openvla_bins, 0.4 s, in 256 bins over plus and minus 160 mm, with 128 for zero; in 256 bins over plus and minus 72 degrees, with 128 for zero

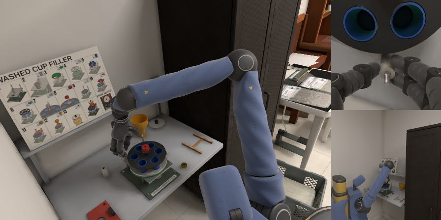R -197 187 1038, -7 80 60, -40 53 -75, 13, tips 0 -20 176, 15 14 178, -15 17 178. Base. Camera 838, -10 -84 -54

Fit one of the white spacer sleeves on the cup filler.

120 115 119 127 130 127 46 128 124 128 128 136 128 128 133 128 128 128 128
